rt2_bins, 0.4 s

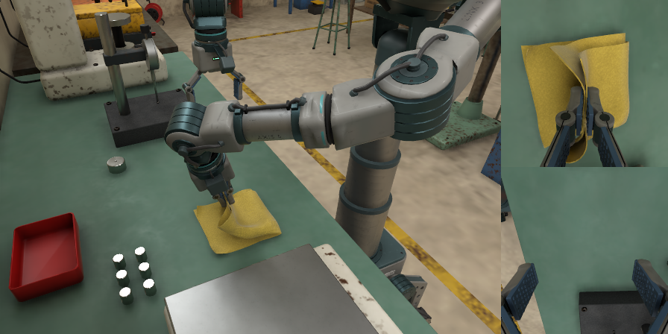R 466 -42 191, 0 0 -100, 100 3 0, 96. L 515 134 68, -30 -22 -93, -95 13 28, 3. Base. Camera 688 670 560, -32 -74 -60, -92 40 -1

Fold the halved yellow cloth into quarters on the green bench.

0 128 128 128 128 128 128 0 130 128 126 129 127 130 255 128 128 128
